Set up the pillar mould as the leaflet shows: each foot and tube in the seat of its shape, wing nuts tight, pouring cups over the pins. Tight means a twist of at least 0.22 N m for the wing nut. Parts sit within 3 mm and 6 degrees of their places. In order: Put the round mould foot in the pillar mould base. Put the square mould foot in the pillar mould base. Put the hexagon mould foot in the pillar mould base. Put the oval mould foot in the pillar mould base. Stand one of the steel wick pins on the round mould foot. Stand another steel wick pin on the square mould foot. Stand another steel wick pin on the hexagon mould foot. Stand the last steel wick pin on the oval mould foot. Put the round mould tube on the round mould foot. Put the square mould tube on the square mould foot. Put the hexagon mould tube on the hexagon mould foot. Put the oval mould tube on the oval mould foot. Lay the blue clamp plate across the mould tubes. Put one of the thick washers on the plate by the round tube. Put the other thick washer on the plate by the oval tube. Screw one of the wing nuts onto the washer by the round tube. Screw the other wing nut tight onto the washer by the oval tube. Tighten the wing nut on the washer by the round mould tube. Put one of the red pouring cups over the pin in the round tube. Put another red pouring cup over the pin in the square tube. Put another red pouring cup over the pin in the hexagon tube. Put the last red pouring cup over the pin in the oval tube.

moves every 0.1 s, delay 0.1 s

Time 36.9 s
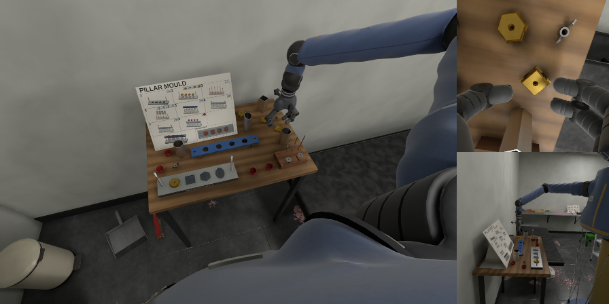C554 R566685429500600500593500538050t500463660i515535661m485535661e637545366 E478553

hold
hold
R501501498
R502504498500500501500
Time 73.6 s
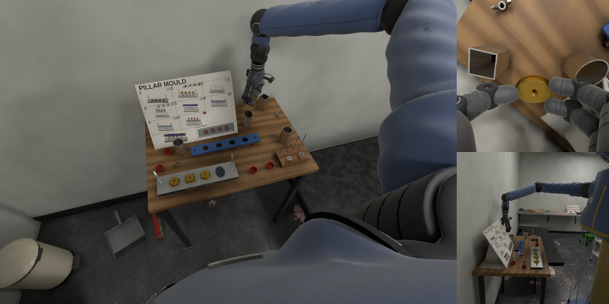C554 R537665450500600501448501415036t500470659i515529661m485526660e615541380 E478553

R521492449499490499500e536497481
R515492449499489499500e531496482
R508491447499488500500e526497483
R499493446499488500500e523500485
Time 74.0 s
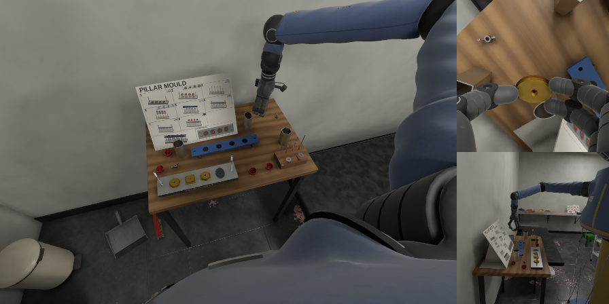C554 R544665429500600501462501408036t500470659i515529661m485526660e630542371 E478553

R491490447499488500500e514499490
R483491449499488500500e505498496
R476492451499488500500
R470492455499488499500
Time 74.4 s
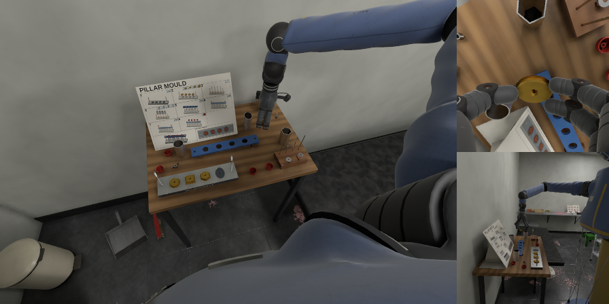C554 R539661407500600502479502402036t500470659i515529661m485526660e633540369 E478553

R465492457499489499500
R462493459499489500500e477495515
R461493461499489500500e472492517
R460492462499490500500e463483519
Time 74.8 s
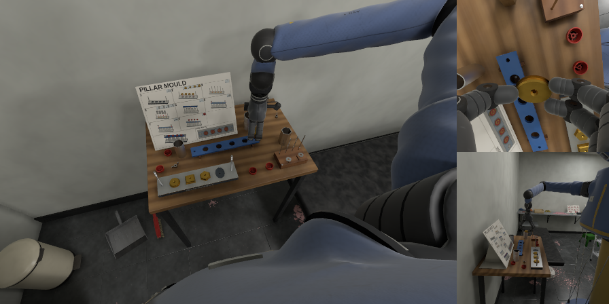C554 R524659389500600501496501400036t500470659i515529661m485526660e622538376 E478553

R459493463499490500500e461482519
R459493464499490500500e460489518
R459493463499490500500e459497518
R459495463499490501500e458498516
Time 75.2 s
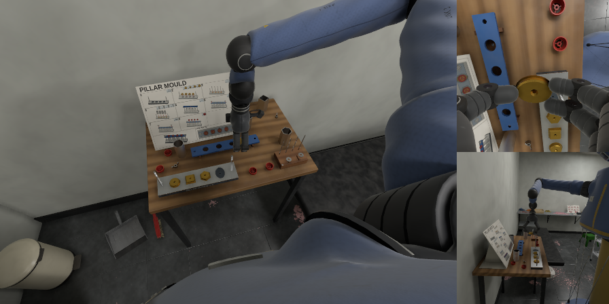C554 R507656374501600501511501401036t500470659i515529661m485526660e603532385 E478553

R462501465500491501500e455501514
R473519475500493500500e465514512
R483536486499496500500e477529509
R493547494e490536506
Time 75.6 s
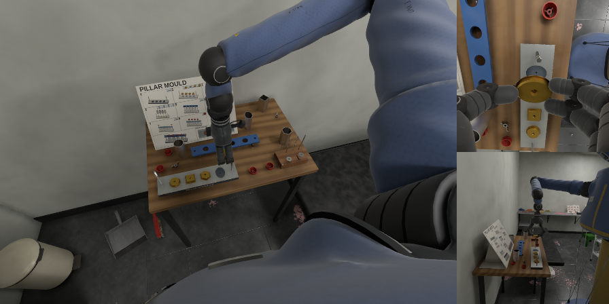C554 R493661362501600501523501403036t500470659i515529661m485526660e586537392 E478553

R499548498e498536503
R501541499e500531502
R501532499e505531499
R500520499e507525498
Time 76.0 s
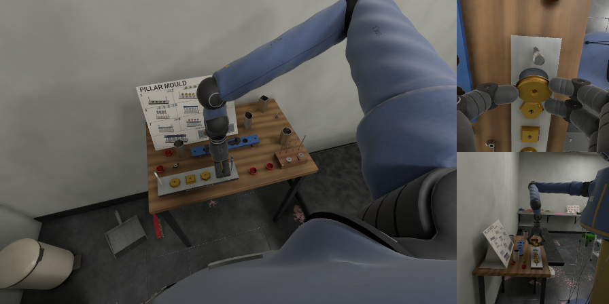C554 R492682361501600500524500403036t500470659i515529661m485526660e583551392 E478553

R500512498
R500504499
hold
hold
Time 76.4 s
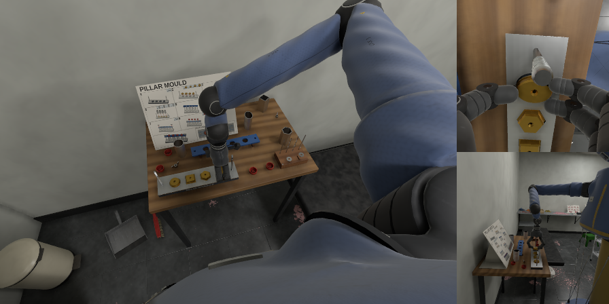C554 R492686361500600500524500403036t500470659i515529661m485526660e583554392 E478553

R499498499
hold
hold
R499500499
R498501499501501500500
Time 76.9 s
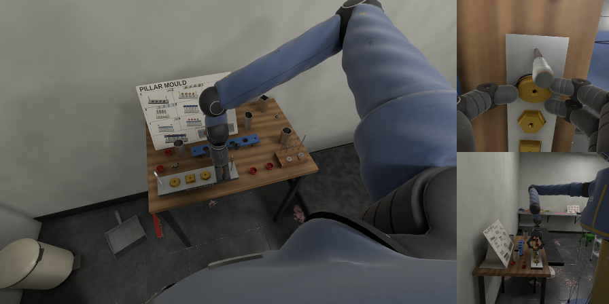C554 R492686361500600500523500403036t500470659i515529661m485526660e583554392 E478553

R499502498
R499501498
R500502499
R500502499
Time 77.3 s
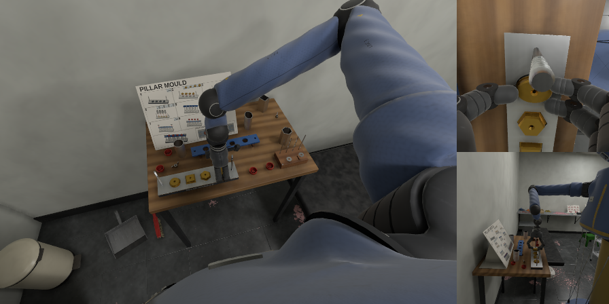C554 R492688361500600501523501403036t500470659i515529661m485526660e583555392 E478553

R500502499
R499502499
R499502498
R499501498
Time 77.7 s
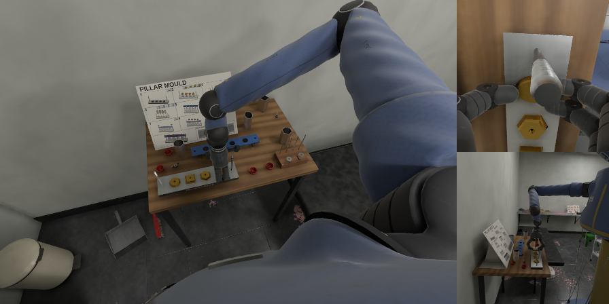C554 R492689361500600501523501403036t500470659i515529661m485526660e583556392 E478553

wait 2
Rt500506498i500494498m500495498
Rt500501500i500499500m500499500
R500499499t500498500i500502500m500502500
R500498499t500497500i500503500m500503500
R500496499t500496500i500504500m500504500
R499493499m500505500
R499492498t500499500i500501500
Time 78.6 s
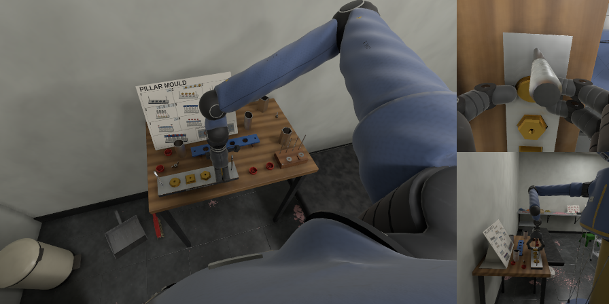C554 R492689361500600501523501403041t500467659i515532660m485529660e583556392 E478553

R500492498m500502500
Ri500499500
R499497499t500501500
hold
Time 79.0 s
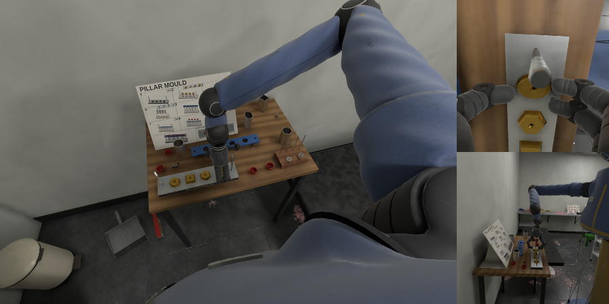C554 R492686361500600501523501403044t500466659i515532661m485532660e583555392 E478553

hold
R500494499t500505500i500495500m500496500
R500488499t500512500i500488500m500488500
R501478499500502500500t500504499i500497499m500497499e507484499
R504468499500505500500t500501500i500497500m500498500
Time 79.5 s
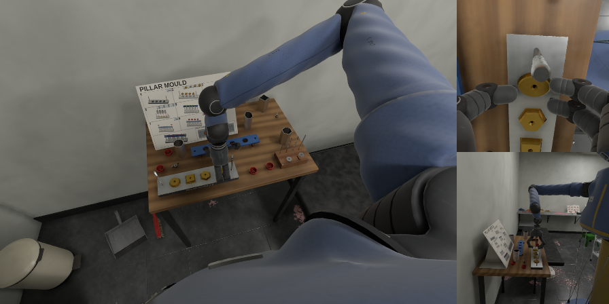C554 R492683361500600501522501403030t500473659i515526661m485526660e584551392 E478553

R509458501500510501500t500501500i500496500m500496500
R517454503500517501500t500502500i500495500m500495500
R525456506500527502500t500504500m500495500e546475485
R532464507500535503500t500501499m500499499e554480480
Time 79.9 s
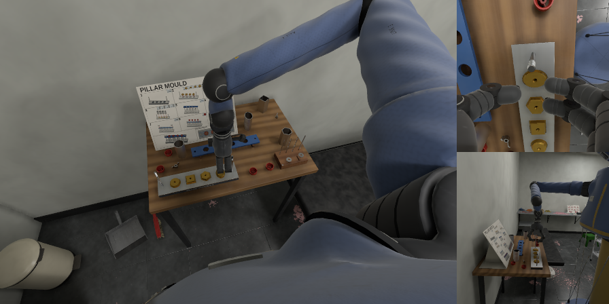C554 R498666363498600502502502400025t500475659i515522660m485522660e598541388 E478553

R535475508499538504500t500505497i500495498m500496498
R536484509499538504500t500502500i500499500m500499500
R536490509499539504500t500502499i500497499m500498499
R535494508498539504500t500505498i500495498m500495498
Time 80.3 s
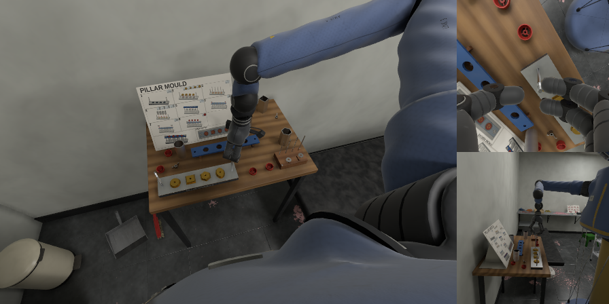C554 R513657367493600503447499415019t500478658i515519659m485520659e622540377 E478553

R535497508498538506500t500500501i500501501m500501501e556506463
R535497508498537508500
R535497507498536509500
R533497507498534511500
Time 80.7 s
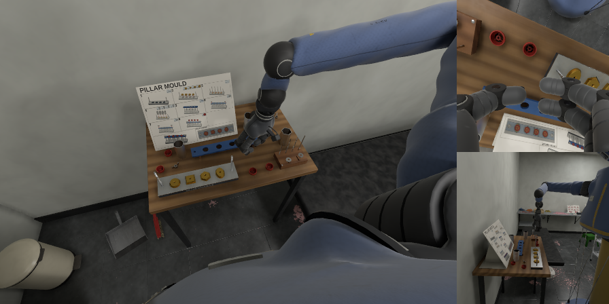C554 R528655371486599506410490457018t500479658i515519660m485520660e646543359 E478553

R531498506497531512500i500501500e557512440
R529498506497529513500e552511438
R527497506496527514500
R526498505495526515500
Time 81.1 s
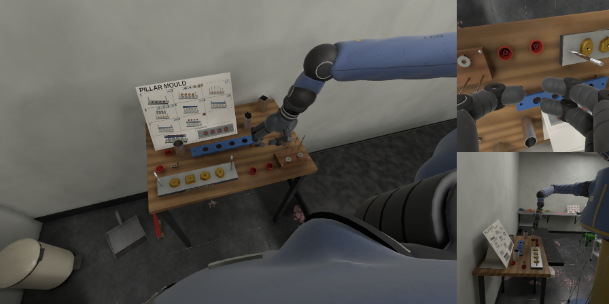C554 R541654374472595511404472503020t500478659i515520660m485521660e667548334 E478553

R527498505495525516500
R527498505495524517500
R526498504494523518500
R525499504493522520500e525518429
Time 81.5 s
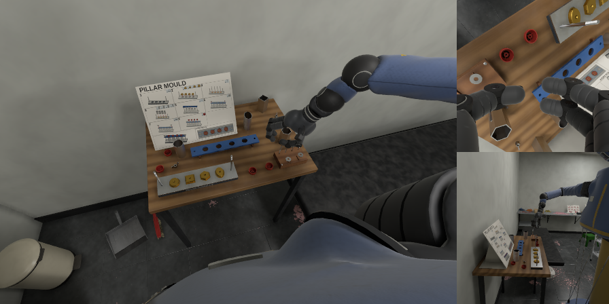C554 R552654377455588517422452540020t500478659i515520660m485521660e681554305 E478553

R528499506491523523500
R530499506489524527500
R531499506488523529500e512516433
R531500506487521530500e507519442
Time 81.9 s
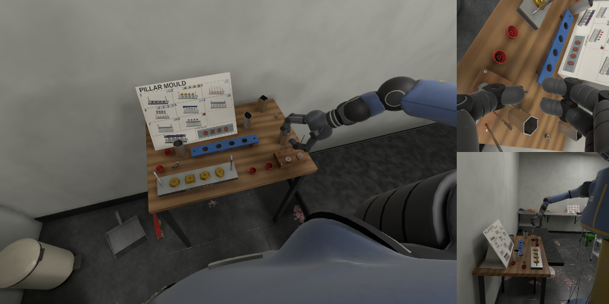C554 R564654380434571525461440570020t500478659i515520660m485521660e688561277 E478553

R530500506485518532500e503521453
R530500506484516532500e500524463
R530501506482514532500e497531471
R529501506482511532500e495536476
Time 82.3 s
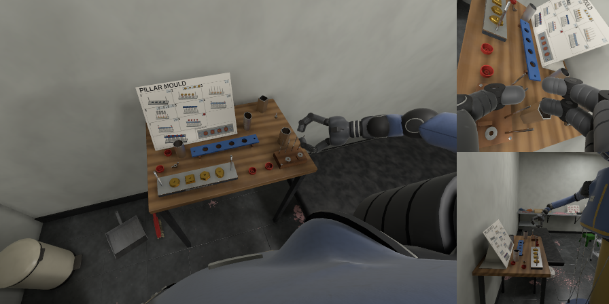C554 R576653384416543533509452587020t500478659i515520660m485521660e688572260 E478553

R525502506483508530500e492541484
R522504505484505527500e490544487
R518504504488503520500e486550485
R511505502493502512500e482556482
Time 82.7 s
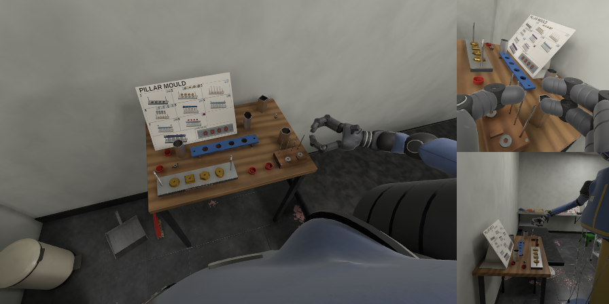C554 R586654386408516535532481593020t500478659i515520660m485521660e686585254 E478553

R504506501496501507500e480554484
R503506500497500505500e482544491
R503505500497500504500e485534496
R504506501497500504500e486528498
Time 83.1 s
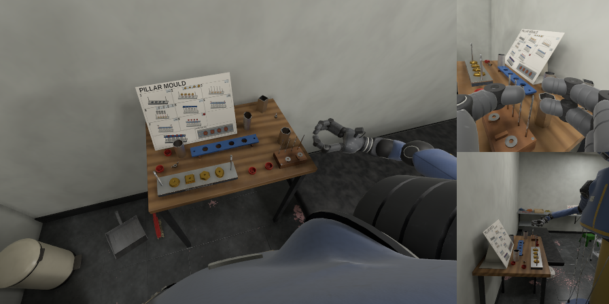C554 R590656387407505536536493593020t500478659i515520660m485521660e678607247 E478553

R503506501497500504500e486527500
R503507501498500503500e487525501
R501508500499500502500e488522503
R500506499e492514503
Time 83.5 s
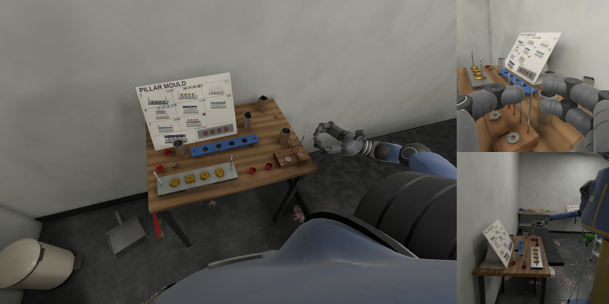C554 R591660387407500536536500593020t500478659i515520660m485521660e670621245 E478553

R499502499e497505504
hold
hold
R492504501e490517505
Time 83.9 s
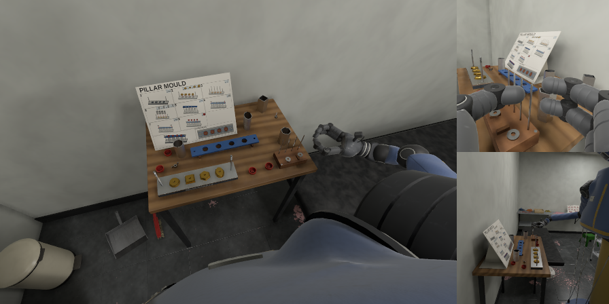C554 R591662388407500536536500593020t500478659i515520660m485521660e669623246 E478553

R485510503e478534507
R483513504e474538509
R485513504e476533510
R487509504e481525510
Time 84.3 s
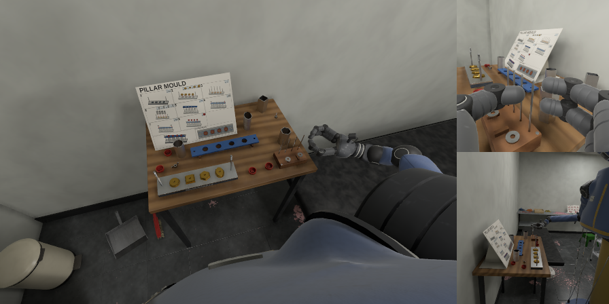C554 R587666389407500536536500593020t500478659i515520660m485521660e661635247 E478553

R489505503e487517509
R491502502e492510508
R493500501e495506506
R496499500e499502505
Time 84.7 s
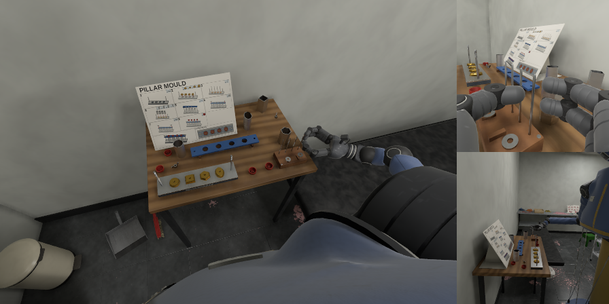C554 R582669391407500536536500593020t500478659i515520660m485521660e653644249 E478553

R498499499e501500503
Re501500504
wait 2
Rt500505500i500495500m500495500
hold
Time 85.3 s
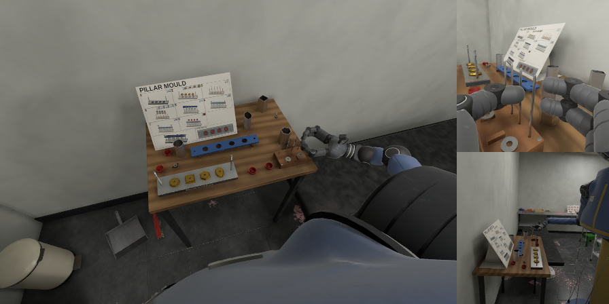C554 R581669391407500536536500593020t500478659i515520660m485521660e653645249 E478553

Rt500505500i500495500m500495500
Rt500504500i500495500m500495500
Ri500495500m500495500
R499498499t500503500i500495500m500495500
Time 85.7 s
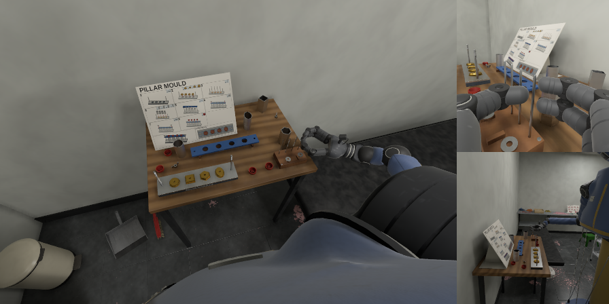C554 R581669391407500536536500593009t500484659i515515660m485515660e653645249 E478553

Rt500504500i500495500m500495500
Rt500504500i500495500m500495500
Rt500504500m500496500
Rt500500499i500499500m500499500
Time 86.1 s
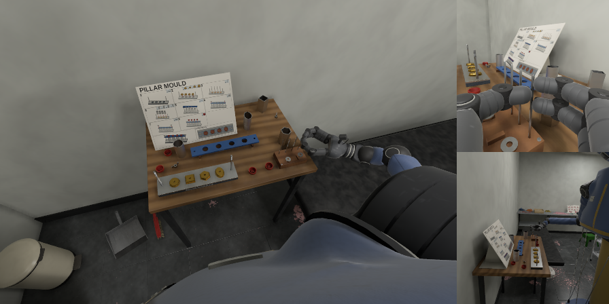C554 R581669391407500536536500593000t500488659i515509660m485509660e653645249 E478553

Rt500501499i500499499m500499499
Rt500502498i500498498m500498498
hold
Rt500503499i500497499m500497499
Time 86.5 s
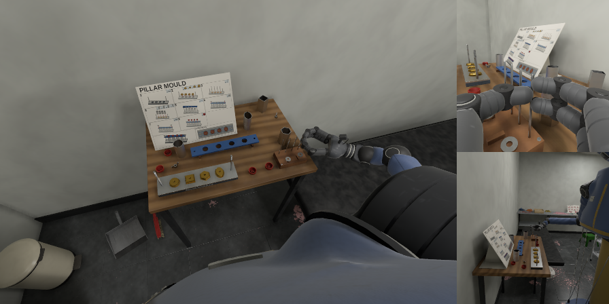C554 R581669391407500536536500593000t500489658i515508660m485508660e653645249 E478553

Rt500504498
Ri500496498m500497499
hold
R499496499t500505497m500496498
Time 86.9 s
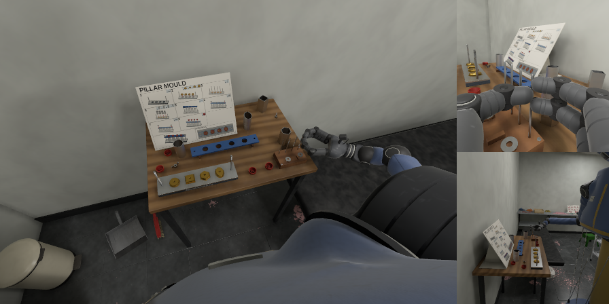C554 R581669391407500536536500593000t500489658i515507660m485508660e653645249 E478553

R500492499
R500484498
R500473498
R497466490
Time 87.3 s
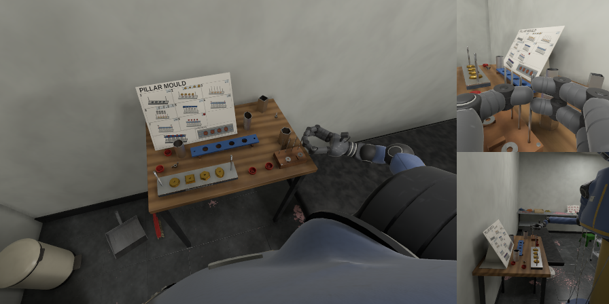C554 R581663391407500536536500593000t500489658i515507660m485507660e654644248 E478553

R493464476e498500479
R488464466e502493468
R483464463e514477465
R475464469e523466472
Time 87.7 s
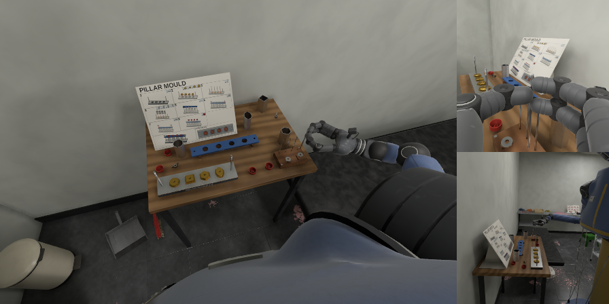C554 R577648379407501536536500593000t500489658i515507660m485507660e656640235 E478553

R467465482e526464487
R464470493e525466502
R467475500e519474510
R474482502e509488511
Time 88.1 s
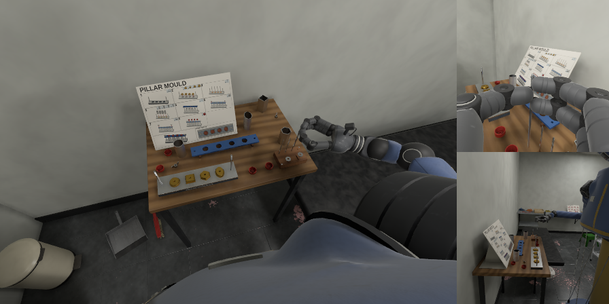C554 R563635375407501536536500593000t500489658i515507660m485507660e666625233 E478553

R484489502e501500508
R491494501
hold
R498498499
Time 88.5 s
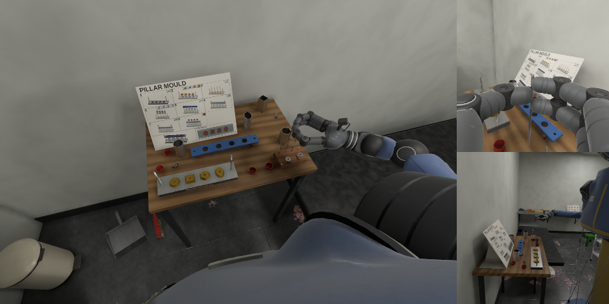C554 R558632375407500536536500593000t500489658i515507660m485507660e666626235 E478553

hold
Rm500497499
R499499499500499500500
hold
hold
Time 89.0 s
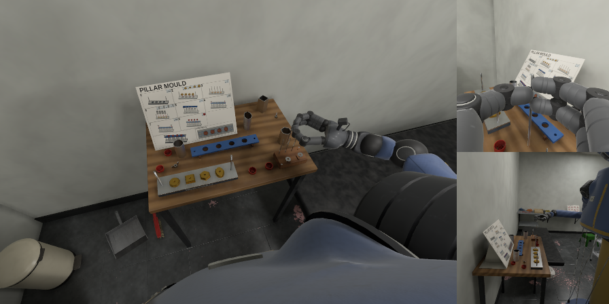C554 R558632375407500536536500593000t500489658i515507660m485507660e666625235 E478553

hold
R499499500
R500498501
R501498502500501500500e504495501
R501497502e506491501
R502497503500501500500e506490503
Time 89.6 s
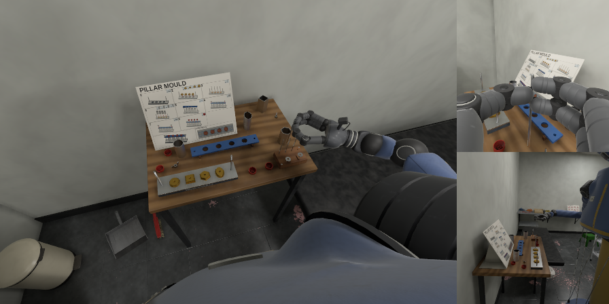C554 R559631376407500536536500593000t500489658i515507660m485507660e668623236 E478553

R502497504e507489504
R502496505500501500500e508488505
R502495506499501500500e509486506
R501495506e510484507
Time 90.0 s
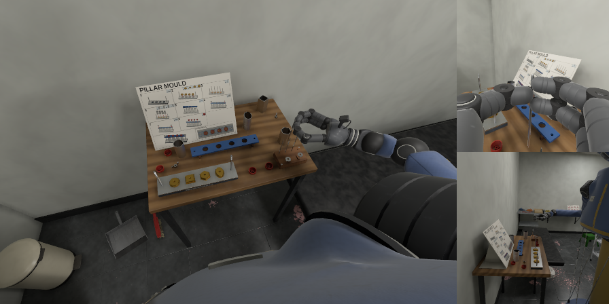C554 R560630378407500537537501593000t500489658i515507660m485507660e671618238 E478553

R500496506500501500500e510483509
R499495507500501500500e511482510
R498495507499501500500e511481512
R497494507e511480513
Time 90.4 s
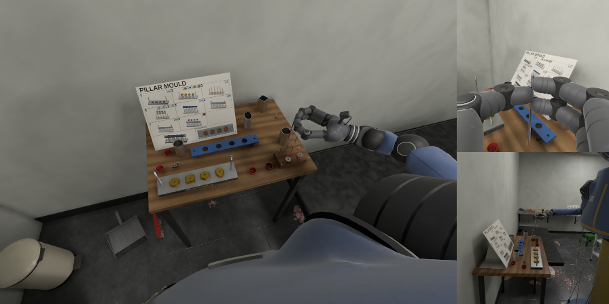C554 R561629381407501538538501593000t500489658i515507660m485507660e675612241 E478553

R495494507e511479515
R494494507e510478517
R493495506499500501500e510477518
R492495506e509477520
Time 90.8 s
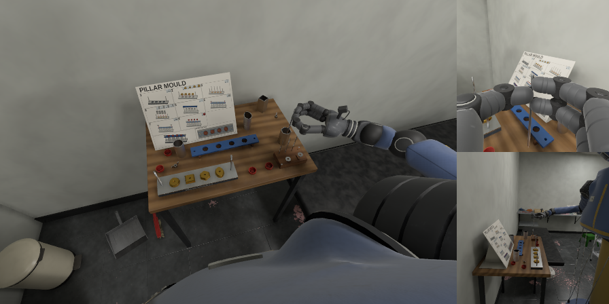C554 R559627385408501538538502592000t500489658i515507660m485507660e681600250 E478553

R490495506500500500500e509477520
R489495506500500500500e508475523
R488496505499499500500e507475525
R487496504e506475526
